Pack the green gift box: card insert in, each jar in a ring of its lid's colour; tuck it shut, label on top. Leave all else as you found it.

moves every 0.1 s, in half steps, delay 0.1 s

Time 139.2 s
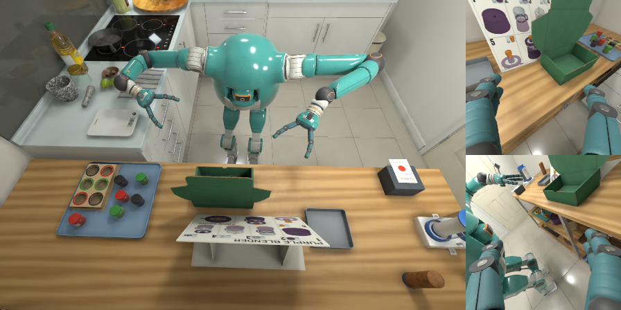C558 R419680427582541461445542428126t500425646i512574647m488574647e376675522 L555676376444548432421494561126t500575645i512426647m488426647e648644459

hold
R500494500e502510499 L500494500
R500482500e505524489 L500482500e503504498
R500468500498500501500e508524483 L500466500498500501500e503500498
R500454500e508512480 L500452500e504484499
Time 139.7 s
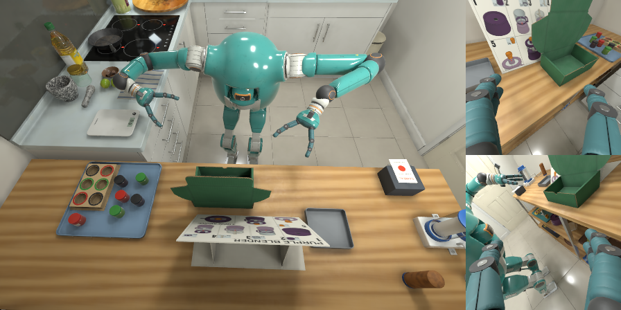C558 R419677427582541460445542428126t500425646i512574647m488574647e376678521 L555673376444547432421494561126t500575645i512426647m488426647e649645459

R500444500498500501500e507498478 L501444502499500498500e503472501
R498442501e507488481 L501442502499500498500e500466500
R499448503e506480487 L501448502e499458503
R501454502500500500500e505476489 L499452503498500501500e501454504
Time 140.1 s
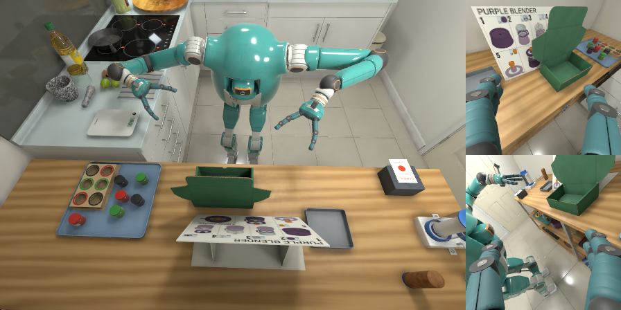C558 R419665427582541460444541428126t500425646i512574647m488574647e378678516 L555660376444546432421495562126t500575645i512426647m488426647e649640459

R500460500e507476493 L498458501e499450506
R500458500498500501500e507474493 L500458500e499442506
R500458500e507472493 L500458500e497432507
R500462500500500500500e508472494 L500462500e494420509
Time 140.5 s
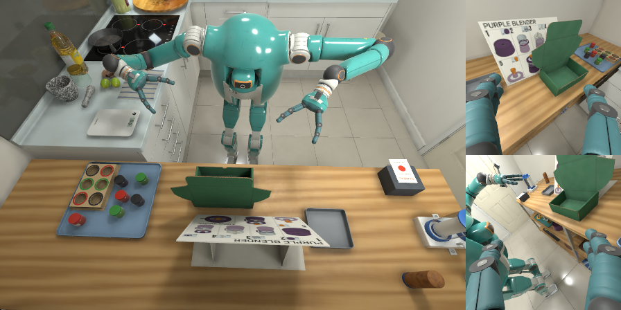C558 R419655427582540460444540427126t500425646i512574647m488574647e379672514 L555650377443545431421495562126t500575645i512426647m488426647e649629460

R500466500e510472493 L503464498500498500500e494420509
R499476498503500501500e511476495 L505476497502498499500e456312520
R499490498504500499500e511484495 L502494499504500499500e437298513
R496504498504500499500e508496494 L493524504511504498500e451390495
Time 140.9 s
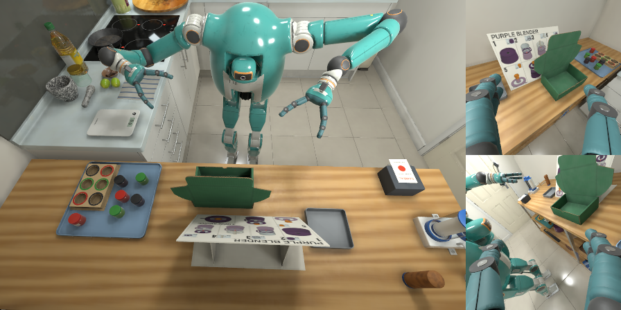C558 R419648427582540460445541427126t500425646i512574647m488574647e381666512 L556641376445544430420496560126t500575645i512426647m488426647e646604463

R499508498 Le483476485
hold
L501494497
hold
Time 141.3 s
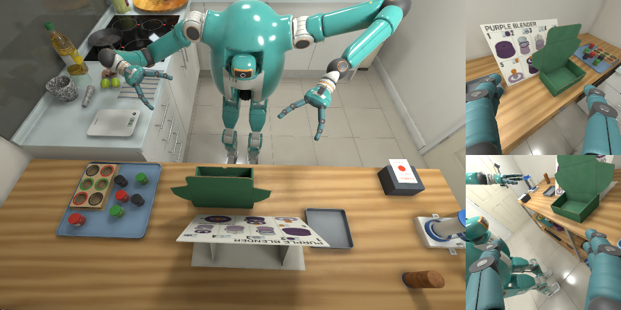C558 R419650427583541461445543428126t500425646i512574647m488574647e382666512 L555645376444548433421494561126t500575645i512426647m488426647e640591463

R491496501502504496500t500506500i500494500m500494500 Lt500494500i500506500m500506500
R472494505510512483500t500512500i500488500m500488500 Lt500488500i500512500m500512500
R450492507519522471500t500511500i500489500m500489500 Lt500489500i500512500m500511500
R428488512528532455500t500509499i500490499m500490499 Lt500491500i500511500m500511500
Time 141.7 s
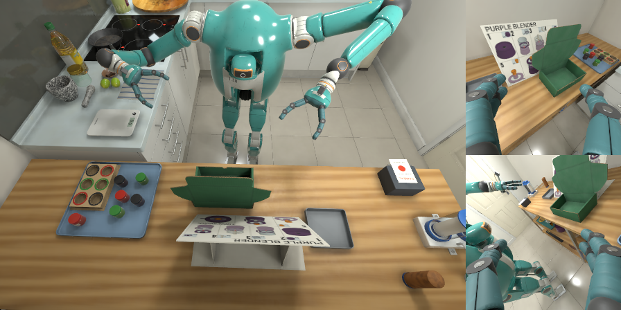C558 R415649427583536458445551434113t500434646i512564647m488564647e383666513 L555645376444548433421494561114t500566646i512435647m488435647e640591462

R414486515536536442500t500507500i500490500m500490500 Lt500493500i500511500m500511500
R409488515539536436500t500506500i500489500m500489500 Lt500494500i500510500m500511500
R412488513539534433500t500506500i500488500m500488500 Lt500494500i500504500m500504500
R420490513538532431500t500507500i500489500m500489500 Lt500494500i500503500m500503500
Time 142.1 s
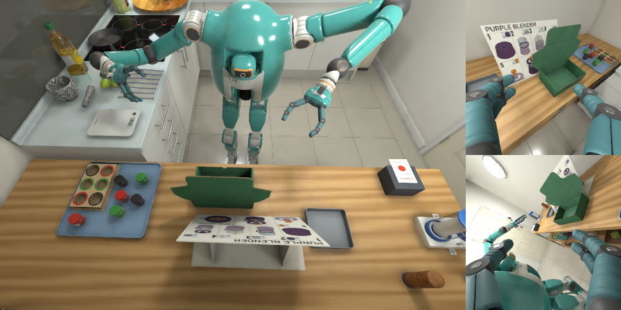C558 R396646430581513443462586466092t500443646i512552647m488552647e384668521 L555645376444548433421494561092t500557646i512448647m488448647e640591463

R425492514538530431500t500507500i500489500m500489500 Lt500498500i500505500m500505500
R430492513537528429500t500508500i500488500m500488500 Lt500504500i500500499m500500499
R433494511539526428500t500508500i500488500m500488500 Lt500497500i500501500m500501500
R437496511536526428500t500509500i500495500m500495500 L500500500t500484500i500511500m500511500
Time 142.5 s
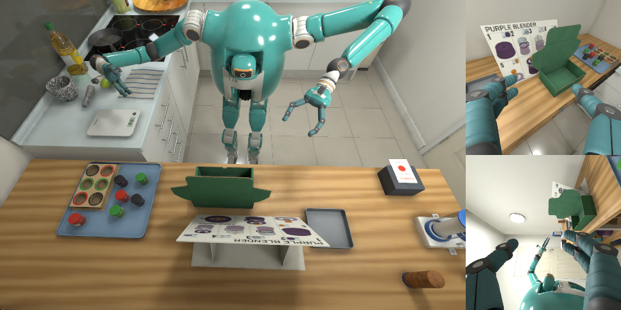C558 R380644433568491427509600497069t500452646i512538647m488538647e387669529 L555645376444548433421494561089t500556646i512450647m488450647e640591463

R440496511533528427500t500509500i500495500m500495500 Lt500498499i500500501m500500501
R445496511532528426500t500510500 Lt500501499i500497500m500497500
R450498512530528427500t500505499i500494499m500494499
R452500511529530425500t500501500i500499500m500499500 Li500498499
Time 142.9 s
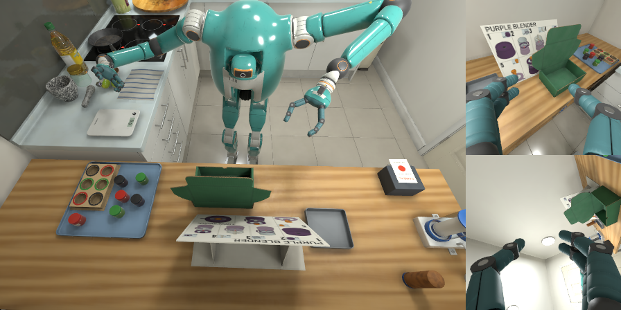C558 R366643435543480412561578513052t500463646i512532647m488532647e390668539 L555645376444548433421494561082t500550646i512451647m488451647e640591462

R456500510526530424500t500503500i500498500m500498500e516468564
R458502509522532425500t500515497i500490498m500490498e515458562
R460502508519534425500t500504500i500501500m500501500
R462504508516536424500
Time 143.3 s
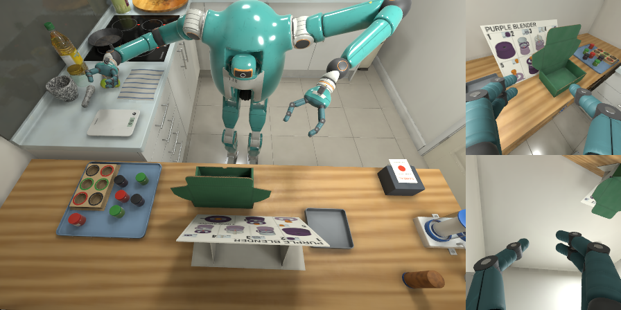C558 R355644437510483402595530504037t500472644i512525646m488525646e394661553 L555645376444548433421494561084t500551645i512450646m488450647e640591463

R465504509515540425500
R467506508513542426500
R468506507509542427500
R470506506505546429500
